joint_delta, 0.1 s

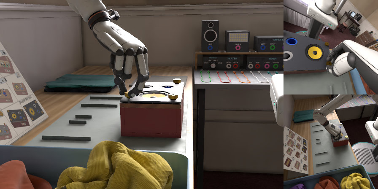R joints -7 44 76 -23 115 164, 573 107 142, 0 0 -100, -95 32 0, 16, tips 20 47 176, 34 84 178, 9 85 178, -14 61 79, -31 60 72. Torso joints 515. Base. Camera 257 999 347, 29 -93 -23, -96 -29 -2

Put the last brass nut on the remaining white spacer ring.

R500501501500497494485t501504499i500497499m500498499r500500500l501499500
